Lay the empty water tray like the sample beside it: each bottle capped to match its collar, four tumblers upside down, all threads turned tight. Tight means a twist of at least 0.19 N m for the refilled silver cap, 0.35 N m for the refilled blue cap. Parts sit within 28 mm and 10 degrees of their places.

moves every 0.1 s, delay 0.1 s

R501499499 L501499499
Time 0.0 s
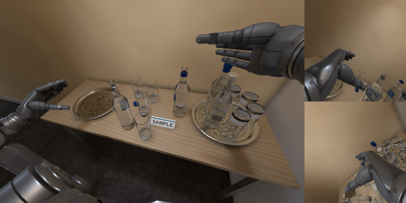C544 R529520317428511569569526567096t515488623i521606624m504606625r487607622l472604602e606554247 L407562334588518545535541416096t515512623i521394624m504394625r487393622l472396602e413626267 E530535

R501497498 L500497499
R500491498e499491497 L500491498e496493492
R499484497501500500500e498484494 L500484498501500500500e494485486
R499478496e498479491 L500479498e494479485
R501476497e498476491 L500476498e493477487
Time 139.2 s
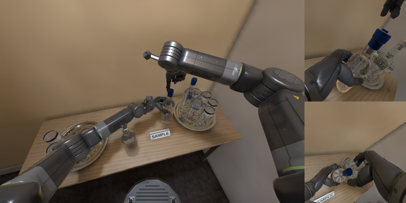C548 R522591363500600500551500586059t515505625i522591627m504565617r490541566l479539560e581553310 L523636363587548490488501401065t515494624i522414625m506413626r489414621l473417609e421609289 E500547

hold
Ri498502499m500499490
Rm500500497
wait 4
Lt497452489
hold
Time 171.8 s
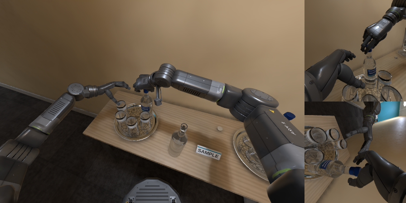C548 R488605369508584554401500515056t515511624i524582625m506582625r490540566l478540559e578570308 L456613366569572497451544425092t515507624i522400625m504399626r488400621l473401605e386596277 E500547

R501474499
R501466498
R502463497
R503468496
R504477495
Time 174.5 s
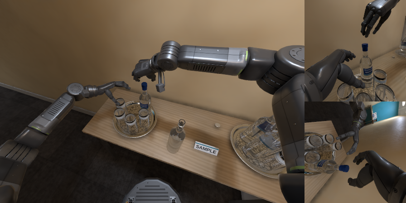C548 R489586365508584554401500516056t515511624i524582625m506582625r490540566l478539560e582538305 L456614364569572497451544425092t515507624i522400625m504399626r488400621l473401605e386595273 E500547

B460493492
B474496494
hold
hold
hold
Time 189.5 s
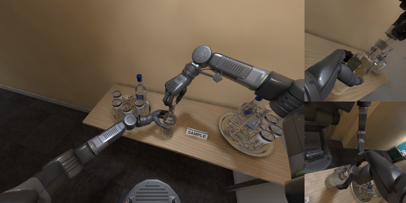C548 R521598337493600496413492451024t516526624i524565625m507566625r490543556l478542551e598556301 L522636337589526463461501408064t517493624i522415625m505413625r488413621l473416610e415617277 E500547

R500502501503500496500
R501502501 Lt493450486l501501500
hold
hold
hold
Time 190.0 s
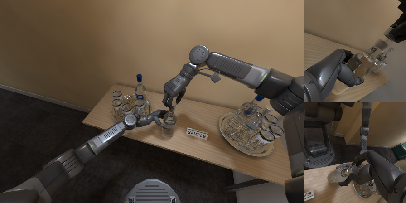C548 R521599337499600500413500450024t516527624i524565625m507566625r490543556l478542551e597554302 L522637337589526463461501408064t517493624i522415625m505412625r488413621l473416609e415617277 E500547

Rt503524492i497487496
hold
R500500502
R500501502
hold
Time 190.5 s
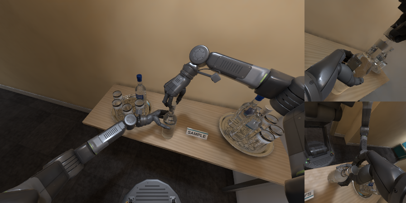C548 R521599337499600500413500450024t517527624i524565625m507566625r490543556l478542551e597554302 L522636337589526463461501408064t517493624i522414625m505412625r488413621l473416609e415617277 E500547

hold
hold
R500501501
R500502501
R500503501
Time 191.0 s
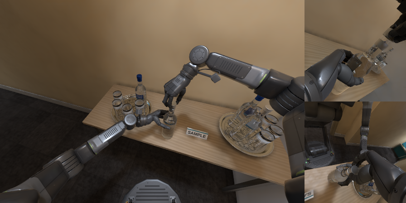C548 R521599338499600500413500450024t517527624i524565625m507566625r490543556l478542551e597555302 L522636337589526463461500408064t517493624i522414625m505412625r488413621l473416609e415617277 E500547

R499503501500502499500t501524492i498487496
R499502501500513499500
R500500501500526500500
R501501501500539500500e525492481 Lt492451486l502501500
R501501501500547500500 Le499500499
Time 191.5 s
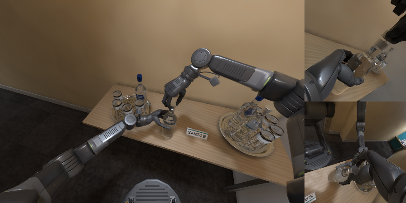C548 R521600338500600500405500467024t517527624i524565625m507566625r490543556l478542551e601555299 L522636337589526463461500408064t517493624i522414625m505412625r488413621l473416609e415617277 E500547

R501500501500547500500
R500500501500543500500
R499500502501541500500t500524492
R500500502501540500500
R500500501500540501500
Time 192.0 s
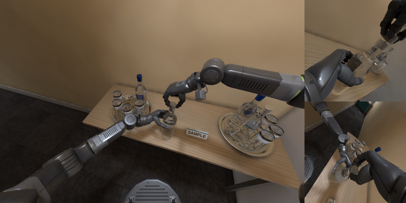C548 R521600338501600500411500546024t517527624i524565625m507566625r490543556l478542551e611548291 L522637337589526463461500408064t517493624i522414625m505412625r488413621l475416609e415617278 E500547

R500500501500542500500
R500500502500544500500
R500500502500546500500 Lr501508500l499501500
R500500502500550500500
R500500502500551500500
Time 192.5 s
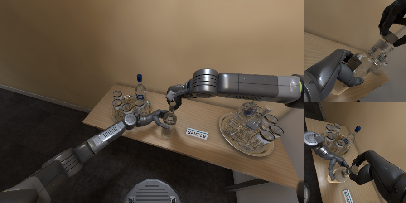C548 R521601338500600500469500595024t516527624i524565625m507566625r490543556l478542551e606547295 L522637337589527463461500408064t516493624i522414625m505413625r488413621l475416609e415616278 E500547

R500499502500551500500e458498528 Ll500502500
R500499501500547499500e457494525
R501499501500539499500e464484517 Le502503496
R501499501500525499500e477481509 Lt503450486r499507500l498503501
R502499501500511499500
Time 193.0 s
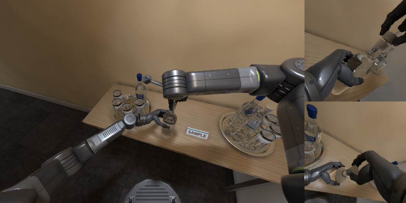C548 R521600337500600500553500585024t515526624i524565625m507566625r490543556l478542551e587544308 L522636337589527463462500408064t516493624i522415625m505413625r489413621l474416609e415616278 E500547

hold
hold
Rt502523493i498488496 Lt499450486l501501500
Rt501511498i499494499m500494498
Rt500499500i500501500m500500501
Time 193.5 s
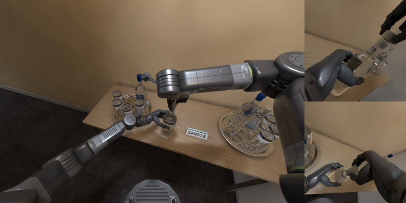C548 R521600338500600500561500580024t515527624i524565625m507567625r490543556l478542551e583541309 L521637337589527463461502408064t519493624i522414625m505413625r488414621l473417609e415617277 E500547

Rm500501500
Rt500499500i500502500m500502500 Lt497450486m499515498
Rt500499500i500502500m500502499
Rt500497500i500503500m500503500
Rt500492500i500509500m500508500r500499502l500499503
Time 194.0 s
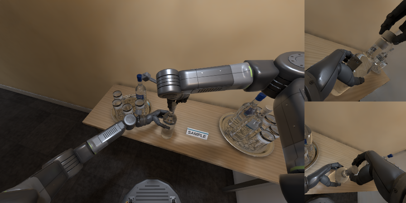C548 R522600338500600500561500580030t515524624i524568626m507569625r490543556l478542551e583541309 L522637337589527463462501408064t519493624i522414625m505413625r488414621l474417609e415617277 E500547

R501500500500500501500t500493500m500506500r500498506 Lt496450486r501507500l501501500
Rt500496500i500505500r500499504l501497504
Rr500497504l501499505
Rr500498504 Lt495450486l501501500
hold
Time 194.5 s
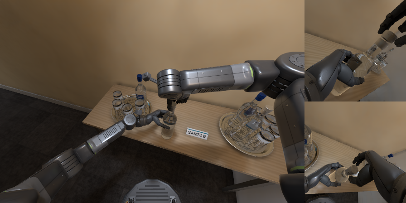C548 R522600338500600500561500580044t515517624i524576626m507576625r490541561l479539556e584542309 L522637337589527463462501408064t519493624i522415625m505413625r489414621l474417609e415617278 E500547

R500500501l500500502
R500501503r500501502e498494500 Lt494450486l501501500
R500501503500492500500e502488497
R500500502500479500500
R501500500500466500500
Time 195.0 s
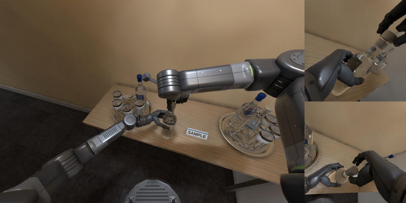C548 R521601338500600500557500582044t515517624i524576626m507576625r490540565l479539560e584540308 L522637337589527463461501408064t518493624i522415625m505413625r489414622l474417609e415617277 E500547

R501500500500456500500
R501500500500451500500 Lt494450486
R501500500500449500500
R501500501500451501500e535505473
R500499501500454501500
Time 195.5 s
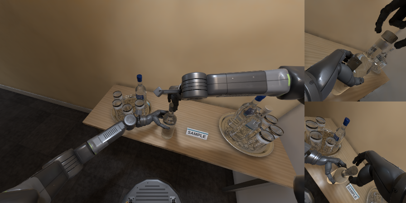C548 R521601338501600500481500598044t515517624i524576626m507576625r490540566l479539560e602541298 L522637337589527463461501408064t517493624i522415625m505413625r489414622l474417609e415617278 E500547

R500499501500457501500
R500500501500461501500
R500500502500463501500
R499499502500463500500 Lt494450486r501507500
R499499502500463500500e495520507
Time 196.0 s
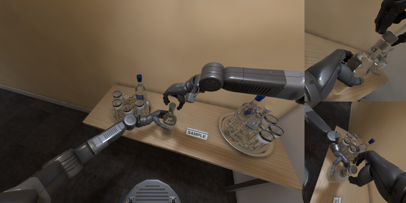C548 R521601338500600500418500557044t515517624i524576626m507576625r490540566l479539560e610543290 L522637337589527463461501408064t517493624i522415625m505413625r489413622l474416609e415617278 E500547

R499500501500461500500e492534510
R500501500500457500500
R501500501500453500500
R499500501500456500500
R498500500500462500500
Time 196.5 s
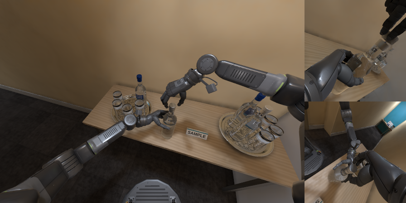C548 R521601338500600500401500485044t515517624i524576626m507576625r490540566l479539560e604554297 L522637337589527463461501408064t516493624i522415625m505413625r489413622l474416609e415617278 E500547

R499500500500476500500
R500500501500490500500
hold
hold
R500500498t500501500i500498500m500499500
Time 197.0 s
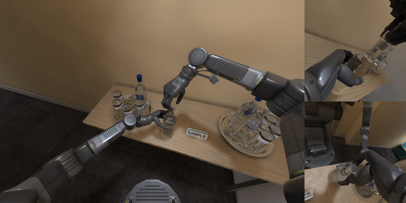C548 R521601338499600500414499450044t515517624i524576626m507576625r490540566l479539560e597557302 L522637337589527463461501408064t516493624i522415625m505413625r489413622l474416609e415617278 E500547

R499499497t500505500i500494500m500495500
hold
R500500500t500505500i500494500m500495500
Rt500504500i500494500m500495500
R500500500t500504500i500494500m500495500
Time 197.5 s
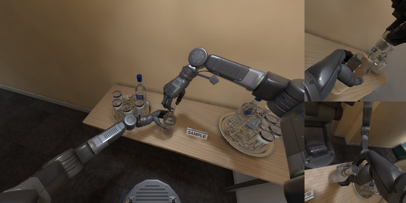C548 R521601337499600500413500450034t515522624i524570626m507571625r490540566l479539560e597557302 L522637337589527463461501408064t516493624i522415625m505413625r489413622l474416609e415617278 E500547

Rt500504500i500499499m500495500
Rt500504500m499500500
Rt501506499i499494499m500497499
Rt502518495i498486497m499490496r500500498l500500498
Rt503524492i498482496m500486495r500500497l501500497
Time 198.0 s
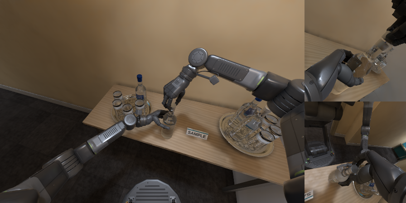C548 R521601337499600500413500450027t515526624i524569625m506568626r490540566l479539560e597557302 L522637337589527463462501408064t516493624i522415625m505413625r489413622l474416609e415617278 E500547

R501500500500502500500t503527490i498482495m499485494
R501500500500513500500t504530488i497481494m500485494r500500497l501501497
R501500500500526499500t505533486i496480493m499484493r500500497
R502500500500539499500t506533486l500500498e527492480
R502499499500547500500r500500497l500500498
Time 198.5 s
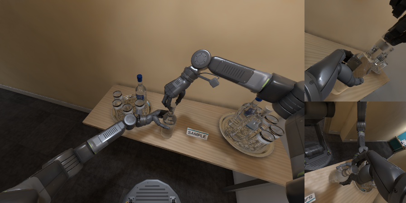C548 R521601337500600500405500467023t513528624i524566626m506566625r490540561l479540555e601556299 L522637337589527463462501408064t516493624i522415625m505413625r489413622l474416609e415617277 E500547

R501499499500547501500l500500498
R500499499501544501500
R500499500501541500500r500501498l500501498
R500499500500540500500
R500499500500540500500
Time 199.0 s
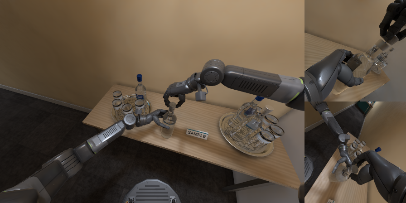C548 R521601337500600500411500546023t513528624i524567626m505565625r490540558l479540553e611550290 L521636337589527463462501408064t516493624i522415625m505413625r489413622l475416609e415617278 E500547

R500499500500542500500i497479492r499501499l500501499
R500499500500544500500t506530488i497480493m501485494
R500499500500546500500t506531488r499501499 Lr500506500l500503501
R500499500500549500500t506533486i497479492m500485493r500502499
R499499501500551500500e462498529
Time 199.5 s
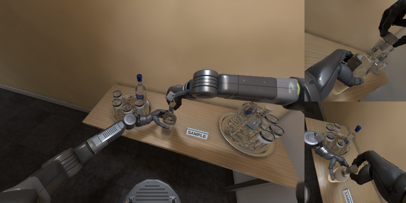C548 R521601337500600500469500595023t514528624i524567626m506565625r490542556l478542551e606549295 L521636337589527463462501408064t516493624i522415625m505413625r489413622l474416609e415617278 E500547

R500499501500552500500 Lt496450486l500501500
R500498500500547499500t505530488i497481493m500487494e457491525
R501498500500539499500t505533486i497479493m500485494e464478518
R501498500500526499500e475479510
R502498501500512500500t505530489i498482494m501488495 Lt503450486r499506500l499502501
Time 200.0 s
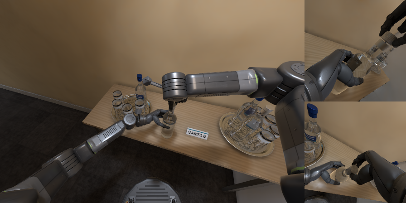C548 R521601337500600500552500585023t514527624i523566626m505565625r490543556l478542551e586545308 L521636337589527463462501408064t516493624i522415625m505412625r489413622l474415609e415616278 E500547

Rt505532487i498480493m501486494
Rt504524492i498484495m501490496
Ri497485495
Lt500450486r500506500l499500500
R500498500
